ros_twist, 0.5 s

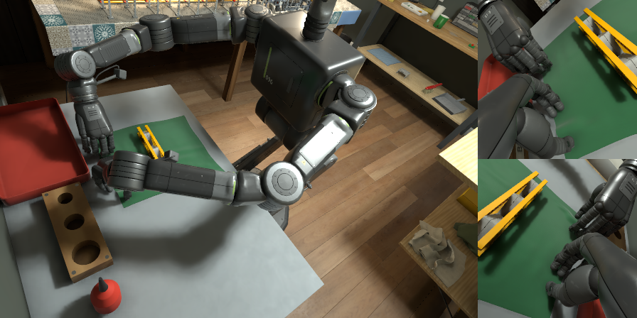R 606 -95 15, 1 -1 -100, -1 100 -1, 16, tips 15 33 125, 21 65 125, 4 63 125, -12 54 122, -28 56 109. L 612 50 15, 0 -1 -100, -5 100 -1, 38, tips 15 -12 124, 21 -67 125, 4 -63 125, -13 -50 122, -28 -57 109. Base. Camera 729 494 672, -52 -44 -73, -80 55 24

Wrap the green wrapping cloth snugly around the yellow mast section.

right_twist: {linear: {x: 0.000, y: 0.001, z: -0.001}, angular: {x: 0.00, y: 0.00, z: 0.00}}
right_gripper: {position: 0.000}
right_thumb: {thumb_x: 0.000, thumb_y: 0.009, thumb_z: 0.000}
right_index: {index_x: 0.000, index_y: -0.002, index_z: 0.000}
right_middle: {middle_x: 0.000, middle_y: -0.002, middle_z: 0.001}
right_ring: {ring_x: 0.000, ring_y: 0.008, ring_z: 0.001}
right_little: {little_x: 0.000, little_y: 0.001, little_z: 0.002}
left_twist: {linear: {x: -0.001, y: -0.004, z: 0.000}, angular: {x: 0.00, y: 0.00, z: 0.00}}
left_gripper: {position: 0.003}
left_thumb: {thumb_x: 0.004, thumb_y: -0.051, thumb_z: -0.007}
left_index: {index_x: 0.000, index_y: 0.026, index_z: -0.005}
left_middle: {middle_x: 0.000, middle_y: 0.004, middle_z: -0.004}
left_ring: {ring_x: 0.000, ring_y: -0.021, ring_z: 0.001}
left_little: {little_x: 0.002, little_y: -0.011, little_z: 0.000}
cmd_vel: {linear: {x: 0.000, y: -0.001}, angular: {z: -0.002}}
